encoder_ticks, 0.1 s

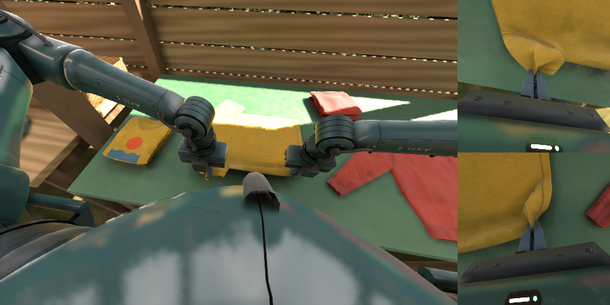R joints 92 48 -109 129 -110 74 -95, 364 -162 45, 16 0 -99, -1 -100 0, 4. L joints 102 34 -113 131 -94 72 -85, 310 104 72, 2 0 -100, -1 -100 0, 4. Torso joints 355. Base. Head 9 54. Camera 101 11 473, 58 9 -81, 15 -99 0
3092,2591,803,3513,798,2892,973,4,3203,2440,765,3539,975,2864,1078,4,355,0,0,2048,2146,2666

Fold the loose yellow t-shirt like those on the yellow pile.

3104,2586,818,3473,865,2899,923,3,3215,2442,786,3494,1034,2881,1019,2,355,0,0,2048,2145,2665
